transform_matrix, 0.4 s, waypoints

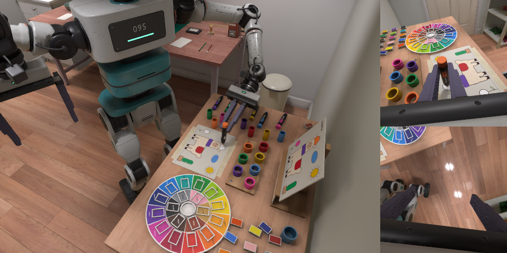R 336 -381 337, 0 0 -100, 0 -100 0, 128. L 447 156 104, 25 -83 -50, -96 -29 0, 19. Base. Camera 912 -332 759, -59 41 -70, 59 81 -2
right matrix: 1.000 -0.001 0.000 0.336 -0.001 -1.000 0.000 -0.381 0.000 0.000 -1.000 0.337; gripper: 0.128
left matrix: 0.145 -0.957 0.250 0.447 -0.478 -0.289 -0.829 0.156 0.866 0.001 -0.500 0.104; gripper: 0.019
base: 0.000 0.000 0.000

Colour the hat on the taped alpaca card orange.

left matrix: 0.139 -0.957 0.254 0.446 -0.480 -0.289 -0.828 0.155 0.866 -0.006 -0.500 0.091; gripper: 0.000
